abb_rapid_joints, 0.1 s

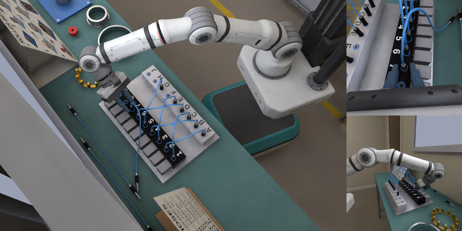R joints 8 57 50 31 100 -130, 700 24 73, -33 56 -76, 86 51 0, 25. Torso joints 412. Base. Camera 760 547 1195, -16 -35 -92, -93 37 2
MoveAbsJ [8.1,56.6,49.8,31.2,100.2,-130.4], vmax, fine, tool0;
g_MoveTo 24.6;
Set_torso [412.0];
Set_base [0.0,0.0,0.0];

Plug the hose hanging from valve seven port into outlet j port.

MoveAbsJ [8.5,57.1,47.7,31.2,101.8,-129.8], vmax, fine, tool0;
